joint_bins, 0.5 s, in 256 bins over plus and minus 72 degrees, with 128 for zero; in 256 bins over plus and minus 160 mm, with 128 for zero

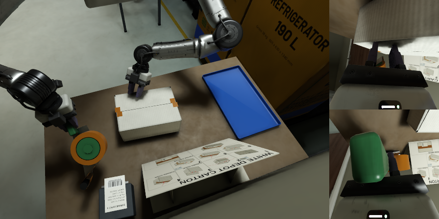R joints 47 59 -55 114 66 -84 42, 479 -305 250, 17 9 -98, -10 99 7, 22. L joints 60 18 -111 119 13 -67 75, 343 -60 136, 44 -43 -79, 71 71 1, 30. Torso joints 479. Base. Camera 820 -102 808, -46 18 -87, 33 94 2

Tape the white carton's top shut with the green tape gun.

151 100 119 118 152 98 153 0 128 128 128 128 128 128 128 81 129 128 128 128
